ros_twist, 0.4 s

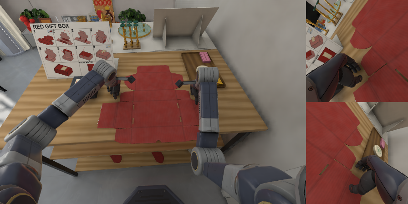R 569 -249 26, -16 -17 -97, 99 -6 -15, 60, tips 15 10 124, 21 84 125, 4 85 125, -12 85 122, -27 87 109. L 608 173 23, -18 17 -97, -98 6 19, 14, tips 15 -32 124, 21 -62 126, 4 -61 125, -12 -62 122, -27 -64 109. Base. Head -3 52. Camera 110 -3 594, 61 -3 -79, -5 -100 0

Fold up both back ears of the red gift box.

right_twist: {linear: {x: 0.001, y: 0.001, z: -0.015}, angular: {x: 0.00, y: 0.00, z: 0.00}}
right_gripper: {position: 0.061}
right_thumb: {thumb_x: 0.000, thumb_y: 0.000, thumb_z: 0.000}
right_index: {index_x: 0.000, index_y: 0.000, index_z: 0.000}
right_middle: {middle_x: 0.000, middle_y: 0.000, middle_z: 0.000}
right_ring: {ring_x: 0.000, ring_y: 0.000, ring_z: 0.000}
right_little: {little_x: 0.000, little_y: 0.000, little_z: 0.000}
left_twist: {linear: {x: -0.001, y: 0.000, z: -0.014}, angular: {x: 0.02, y: -0.02, z: 0.00}}
left_gripper: {position: 0.014}
left_thumb: {thumb_x: 0.000, thumb_y: 0.000, thumb_z: 0.000}
left_index: {index_x: 0.000, index_y: 0.000, index_z: 0.000}
left_middle: {middle_x: 0.000, middle_y: 0.000, middle_z: 0.000}
left_ring: {ring_x: 0.000, ring_y: 0.000, ring_z: 0.000}
left_little: {little_x: 0.000, little_y: 0.000, little_z: 0.000}
cmd_vel: {linear: {x: 0.000, y: 0.000}, angular: {z: 0.000}}
head: {pan: 0.00, tilt: 0.00}
